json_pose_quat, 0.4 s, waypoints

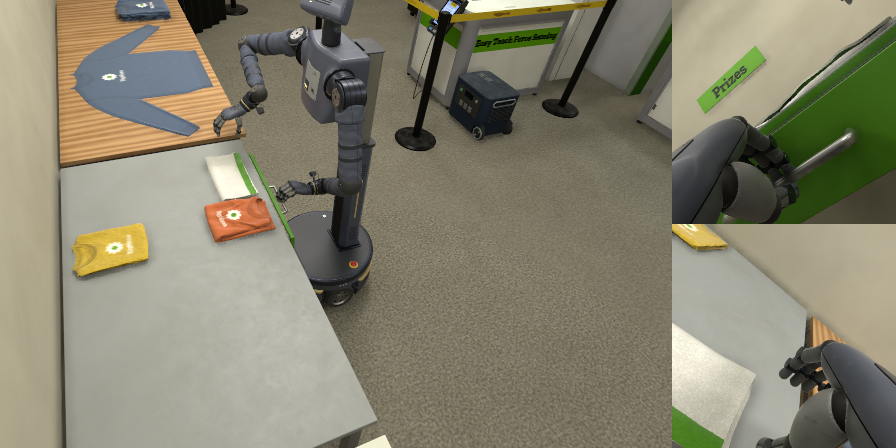R 424 -183 917, 25 -1 -97, 97 0 25, 65, tips 15 7 125, 21 87 125, 4 87 125, -13 87 122, -28 89 109. L 276 72 720, 82 0 -57, -57 1 -82, 5, tips 15 -38 123, 20 -57 124, 3 -58 124, -13 -58 122, -28 -57 109. Base. Camera 756 1495 2026, -34 -63 -69, -91 40 8
{"right": {"position": [0.424, -0.183, 0.917], "rotation": [0.091, 0.703, 0.700, 0.088], "gripper": 0.065, "thumb": [0.015, 0.007, 0.125], "index": [0.021, 0.087, 0.125], "middle": [0.004, 0.087, 0.125], "ring": [-0.013, 0.087, 0.122], "little": [-0.028, 0.089, 0.109]}, "left": {"position": [0.276, 0.072, 0.720], "rotation": [0.328, -0.623, 0.631, -0.325], "gripper": 0.005, "thumb": [0.015, -0.038, 0.123], "index": [0.020, -0.057, 0.124], "middle": [0.003, -0.058, 0.124], "ring": [-0.013, -0.058, 0.122], "little": [-0.028, -0.057, 0.109]}, "base": [0.000, 0.000, 0.000]}

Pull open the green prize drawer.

{"right": {"rotation": [0.092, 0.703, 0.700, 0.088], "thumb": [0.015, 0.007, 0.124], "index": [0.021, 0.086, 0.125], "middle": [0.004, 0.086, 0.125], "little": [-0.027, 0.088, 0.109]}, "left": {"position": [0.274, 0.072, 0.721], "rotation": [0.328, -0.625, 0.629, -0.326], "gripper": 0.000, "thumb": [0.019, -0.066, 0.110], "index": [0.020, -0.043, 0.119], "middle": [0.004, -0.049, 0.121], "ring": [-0.012, -0.051, 0.119]}, "base": [-0.022, 0.000, 0.000]}
